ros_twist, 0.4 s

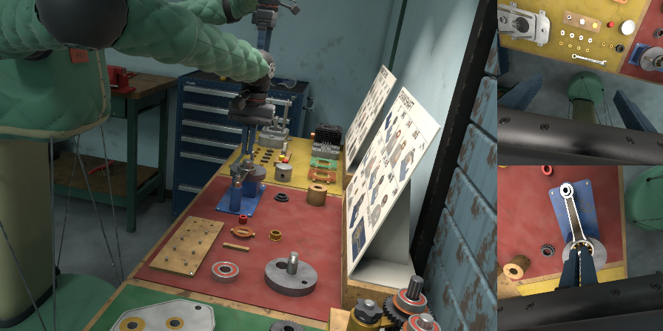R 676 -118 140, 0 -1 -100, -100 2 0, 4. L 635 226 362, 0 0 -100, 0 -100 0, 110. Base. Camera 847 -1135 475, -15 93 -35, 97 20 11

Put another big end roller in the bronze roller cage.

right_twist: {linear: {x: -0.002, y: -0.005, z: -0.001}, angular: {x: 0.00, y: 0.00, z: 0.00}}
right_gripper: {position: 0.000}
left_twist: {linear: {x: 0.000, y: 0.000, z: 0.000}, angular: {x: 0.00, y: 0.00, z: 0.00}}
left_gripper: {position: 0.110}
cmd_vel: {linear: {x: 0.000, y: 0.000}, angular: {z: 0.000}}
